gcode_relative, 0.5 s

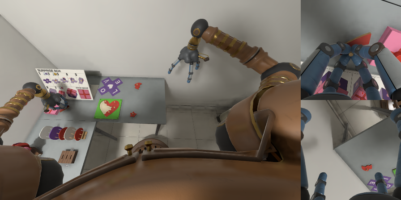R 611 -370 1130, 0 0 -100, 0 100 0, 195, tips 0 -110 179, 109 0 179, 0 109 179, -109 0 179. L 641 687 853, 0 0 -100, -72 69 0, 8, tips 0 14 179, 14 1 179, 0 -13 179, -13 0 179. Base. Camera 102 -11 1686, 47 -10 -88, -19 -98 0

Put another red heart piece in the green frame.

T2 G91 G1 X0.6 Y0.4 Z16.9 A0.0 B0.0 C0.0 S0.0
